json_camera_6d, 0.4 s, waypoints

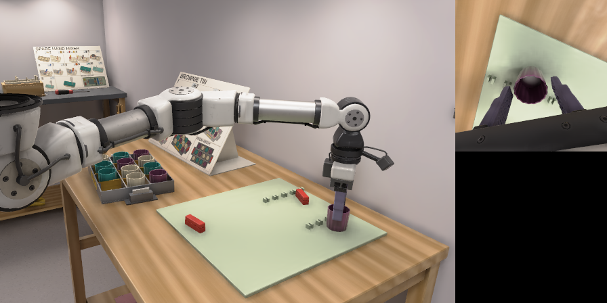R 259 132 903, -2 94 33, -36 30 -88, 62. Base. Camera 467, 3 -95 -32
{"arm": {"position": [0.259, 0.132, 0.903], "rotation": [0.934, 0.139, -0.329, -0.356, 0.301, -0.885], "gripper": 0.062}, "base": [0.000, 0.000, 0.000]}

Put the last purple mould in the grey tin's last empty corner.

{"arm": {"position": [0.259, 0.135, 0.904], "rotation": [0.934, 0.138, -0.329, -0.356, 0.301, -0.885], "gripper": 0.042}, "base": [0.000, 0.000, 0.000]}
